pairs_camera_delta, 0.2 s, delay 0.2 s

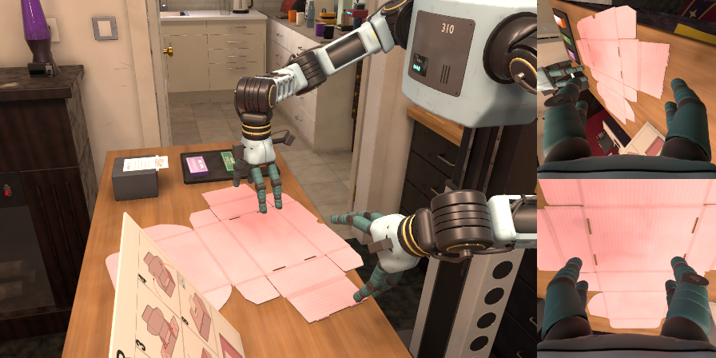R -27 29 963, -1 89 45, 48 40 -78, 112, tips 19 -66 131, 19 66 131, -19 66 131, -19 -66 131. L 149 128 734, -43 33 84, 25 94 -25, 112, tips 19 66 131, 19 -66 131, -19 -66 131, -19 66 131. Base. Camera 570, 1 -89 -45

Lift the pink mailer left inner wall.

R: position x=+0 y=+0 z=+0 thumb thumb_x=+0 thumb_y=+0 thumb_z=+0 index index_x=+0 index_y=+0 index_z=+0 middle middle_x=+0 middle_y=+0 middle_z=+0 ring ring_x=+0 ring_y=+0 ring_z=+0 | L: position x=+25 y=+2 z=+0 rotation rx=+5.8 ry=+1.9 rz=-3.6 thumb thumb_x=+0 thumb_y=+0 thumb_z=+0 ring ring_x=+0 ring_y=+0 ring_z=+0 | base forward=+0 left=+0 turn_left=+0.0
